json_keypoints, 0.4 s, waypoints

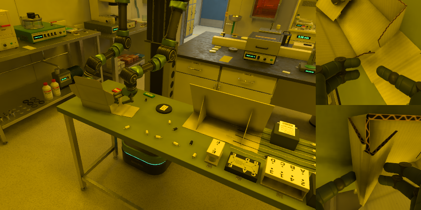R 528 -169 887, 33 40 -86, -34 90 29, 39, tips 0 -28 129, 12 33 130, -12 23 129. L 504 60 913, 17 -55 -82, -76 46 -47, 26, tips 0 22 130, 12 -21 131, -12 -21 131. Base. Camera 1391 813 1608, -75 -41 -52, -50 87 4
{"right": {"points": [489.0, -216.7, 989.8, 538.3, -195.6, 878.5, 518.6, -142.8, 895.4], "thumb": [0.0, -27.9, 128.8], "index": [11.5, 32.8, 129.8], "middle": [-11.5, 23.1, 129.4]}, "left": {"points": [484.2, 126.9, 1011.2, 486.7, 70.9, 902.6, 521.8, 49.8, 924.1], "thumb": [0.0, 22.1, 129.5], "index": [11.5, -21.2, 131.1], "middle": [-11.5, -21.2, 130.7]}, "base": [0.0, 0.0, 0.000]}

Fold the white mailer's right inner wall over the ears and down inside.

{"right": {"points": [487.9, -216.3, 983.2, 534.1, -189.1, 873.7, 519.6, -149.9, 886.0], "thumb": [0.0, -25.8, 128.7], "index": [11.5, 29.2, 130.3], "middle": [-11.5, 21.7, 129.4]}, "left": {"points": [488.9, 146.8, 991.5, 480.4, 71.1, 895.7, 523.9, 60.1, 912.6], "index": [11.5, -22.1, 131.0], "middle": [-11.5, -21.2, 130.6]}, "base": [0.0, -0.1, 0.000]}
